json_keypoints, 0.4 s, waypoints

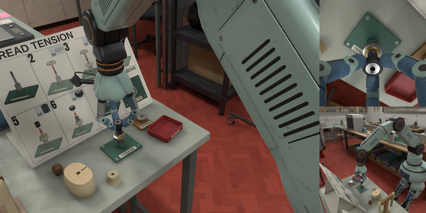R 567 19 93, 1 0 -100, 38 -93 1, 21, tips 0 -19 146, 16 9 146, -16 9 146. Base. Camera 35 195 527, 71 -40 -58, -50 -87 -1
{"arm": {"points": [566.3, 19.0, 212.8, 559.4, 37.7, 92.7, 575.0, -0.4, 92.9], "thumb": [0.0, -18.6, 145.7], "index": [16.4, 9.3, 146.0], "middle": [-15.8, 9.1, 146.0]}, "base": [0.0, 0.0, 0.000]}

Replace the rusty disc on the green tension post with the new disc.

{"arm": {"points": [565.6, 18.9, 213.8, 553.5, 22.5, 93.7, 579.2, 15.1, 93.9], "thumb": [0.0, -10.5, 142.1], "index": [3.9, 2.1, 139.6], "middle": [-3.1, 2.2, 139.7]}, "base": [-0.3, 0.0, 0.000]}
